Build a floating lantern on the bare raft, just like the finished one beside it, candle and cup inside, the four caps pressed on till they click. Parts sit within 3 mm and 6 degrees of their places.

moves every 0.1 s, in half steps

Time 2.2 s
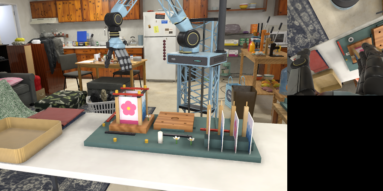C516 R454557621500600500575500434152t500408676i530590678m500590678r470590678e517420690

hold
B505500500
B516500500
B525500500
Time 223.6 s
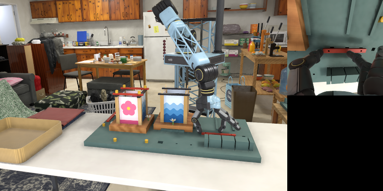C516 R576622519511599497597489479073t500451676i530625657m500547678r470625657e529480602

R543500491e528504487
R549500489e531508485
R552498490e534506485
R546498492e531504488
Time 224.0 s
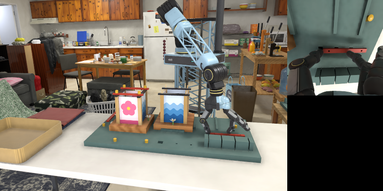C516 R587622517510599497597489479073t500451676i530625657m500547678r470625657e536481598

R539498492e526506489
R531500492e520508490
R526500496e517506493
R518500497e512502496
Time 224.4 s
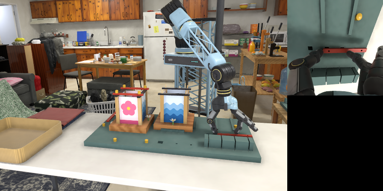C516 R594622515510599497597489479073t500451676i530625657m500547678r470625657e540483596

R510498497e508502497
R503494500e502498499
R497488502e495492504
R496482501e496488505
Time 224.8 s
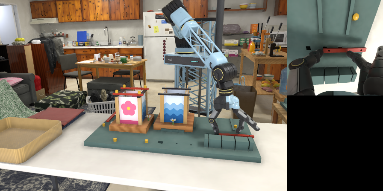C516 R595620515510599497597489479073t500451676i530625657m500547678r470625657e541482597

R497478500501500502500e499488506
R500478500e499488506
R500482500500500500500
R498490501
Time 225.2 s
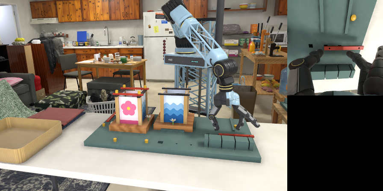C516 R595616515510599497597490479073t500451676i530625657m500547678r470625657e541479598

hold
hold
R503500500500496500500t500502498m500498497
R503500500500490500500t500505493m500494492
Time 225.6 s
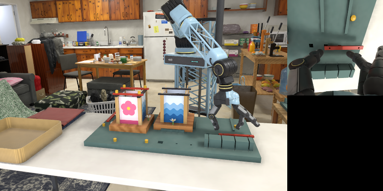C516 R595616515510599497597490480072t500451676i530625657m500546677r470625657e540479598

R504502499500478500500t500508488m500492487
R509504499500464500500t500510484m500491485
R512506499501448502500t500511488m500491490
R515504497500438503500t500508492m500490495
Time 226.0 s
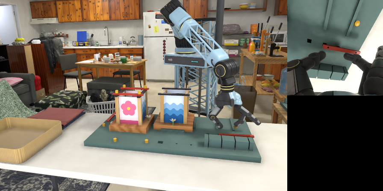C516 R597616515510600500599490507048t500463661i530625657m500534661r470625657e539483596

R518504497498434501500t500505497m500490499
R518504497498432501500t500503499m500494499
R516506498500432500500t500503501m500496500e499536488
R519506499500432500500t500505502e502536489
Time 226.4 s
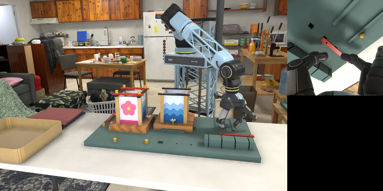C516 R601618514508600504583491556034t500469657i530625657m500526660r470625657e539491594

R516506498498432501500t500500501i500499501m500496499r500498501e506528491
R517504500498432501500t500501501i500500499m500499500r500499500e509524491
R516504498498438501500i500500499e510524490
R516506498498444501500t500503499i500499501m500497499r500499501e510520493
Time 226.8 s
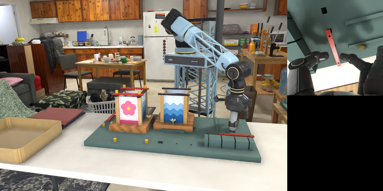C516 R604619514505600506550492586030t500470658i530624658m500523660r470623657e541497592

R512504499498456501500t500503499i500501500m500501500r500500501
R510502500498468501500
R506500501500480500500t500501500r500501499
R503500500500492500500
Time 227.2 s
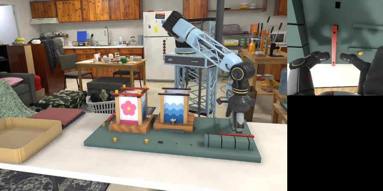C516 R606619514502600507520493598028t500473658i530625657m500524660r470624658e542499591

Rr500501499
hold
R498500501500500500500
hold
hold
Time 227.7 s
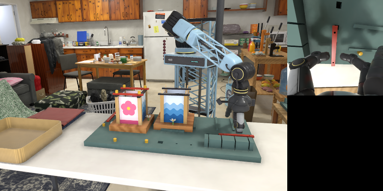C516 R606620514502600507519493598028t500473658i530625657m500524660r470625657e542499591

R500506500
R500514500
R498526501
R498532501
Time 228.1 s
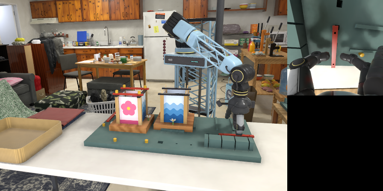C516 R606623514502600507519493598028t500473658i530625657m500524660r470625657e542501591

R498530501
R498524501
R498514501
R500506500
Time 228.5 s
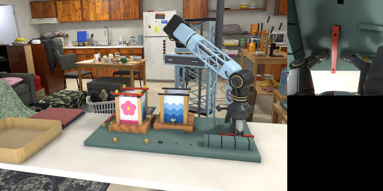C516 R606628514502600507519493598028t500473658i530625657m500524660r470625657e543504590

hold
Rt500502500m500499500
Rt500505500m500495500
hold
Rm500495500
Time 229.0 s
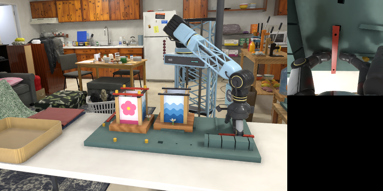C516 R606628514502600506519493598020t500477657i530625657m500520660r470625657e543504590

Rt500503501m500495500
R498500501m500495500
Rt500503500m500495500
Rt500504500m500495500
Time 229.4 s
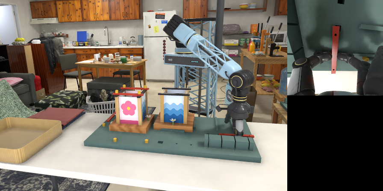C516 R606628514502600506519493598012t500479658i530625657m500515660r470625657e543504590

Rt500504500m500495500
Rt500500499m500498499r500499501
Rt500501498i500497502m500496497r500495504
Ri500495504r500493506
R500500500t500504499i500495504m500495498r500493506
